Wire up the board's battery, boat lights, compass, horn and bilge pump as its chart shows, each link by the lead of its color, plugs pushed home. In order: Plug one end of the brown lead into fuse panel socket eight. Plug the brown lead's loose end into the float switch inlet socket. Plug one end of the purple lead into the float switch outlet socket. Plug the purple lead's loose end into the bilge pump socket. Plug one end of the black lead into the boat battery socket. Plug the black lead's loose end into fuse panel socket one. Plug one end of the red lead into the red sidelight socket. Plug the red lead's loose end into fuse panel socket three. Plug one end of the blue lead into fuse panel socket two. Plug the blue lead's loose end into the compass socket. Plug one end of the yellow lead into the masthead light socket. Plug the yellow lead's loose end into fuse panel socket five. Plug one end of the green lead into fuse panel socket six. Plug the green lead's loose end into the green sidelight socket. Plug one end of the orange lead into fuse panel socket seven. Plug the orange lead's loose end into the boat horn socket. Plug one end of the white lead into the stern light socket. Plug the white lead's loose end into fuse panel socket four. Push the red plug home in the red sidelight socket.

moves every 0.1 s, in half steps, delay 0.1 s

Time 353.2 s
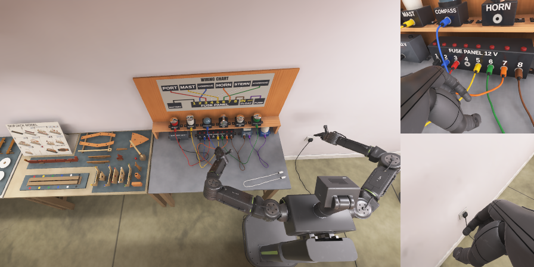C560 R688835440452577542587534536012t512522605i513557605m506537562r492533555l482533550e732768356 L522859423544586527560494420012t512478604i513443605m506464563r492466555l482467549e500782332

Re496500502 L490496466505540496500e497468493
L488498475506528499500e500482497
Re498500503 L488498479504524501500l500501501e494508484
L489498478503524502500
L490496476503526500500
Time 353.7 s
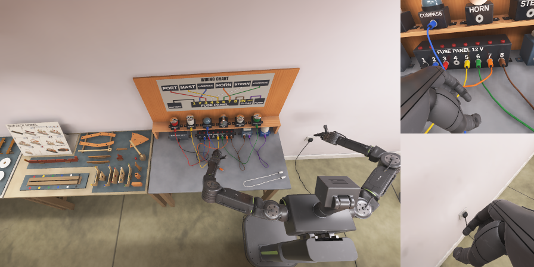C560 R689835440452577542587534536012t512522605i513557605m506537562r492533555l482533550e732768356 L519859417550585517538496408012t512478604i513443605m506464563r492466555l482467550e498778327

L488496462502540497500
L479498446502556497500
L476500434503574495500
L474500426507586493500
L474502426509588491500
